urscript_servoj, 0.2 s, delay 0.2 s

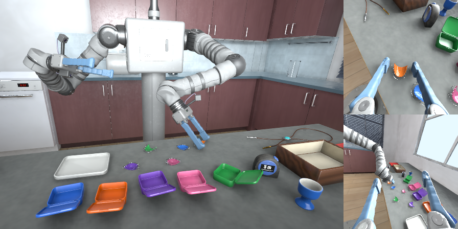R joints -12 42 26 124 -81 78 -97, 416 -259 301, 41 91 -7, 86 -37 35, 124. L joints 72 14 -107 100 94 -136 13, 507 117 21, 43 52 -74, 77 -63 0, 68. Camera 1125 -194 366, -91 26 -33, 26 96 3
servoj([-0.2042, 0.7248, 0.4583, 2.1652, -1.4212, 1.3564, -1.6905]) # right
rq_move(0) # right
servoj([1.2578, 0.2514, -1.8711, 1.7471, 1.6330, -2.3663, 0.2313]) # left
rq_move(115) # left

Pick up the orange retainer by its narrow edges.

rq_move(152) # left
